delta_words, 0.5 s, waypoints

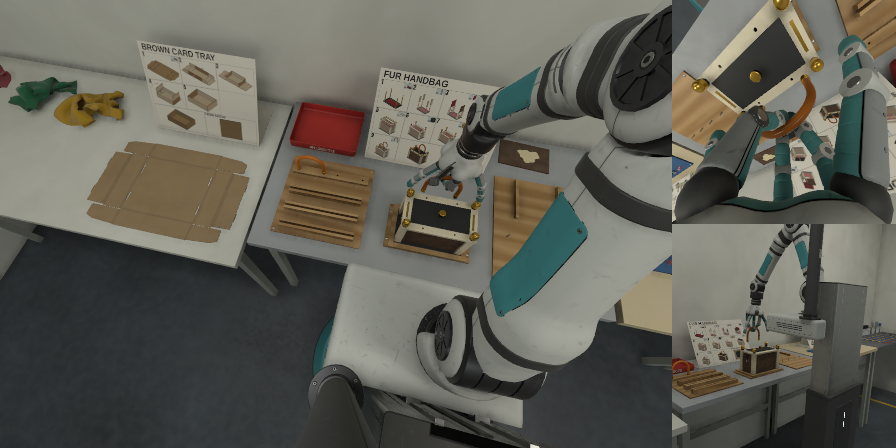R 290 694 419, 1 100 6, 24 -6 97, 0, tips 0 -3 144, 90 -29 145, 6 4 146, -6 4 147, -89 -29 145. Base. Camera 938, 0 92 39, 100 0 0

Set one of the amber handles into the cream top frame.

R right 24 down 29 near 1 tipright 1 open 27t500525479i500500499m482479479r519478477l500500500 B500500500
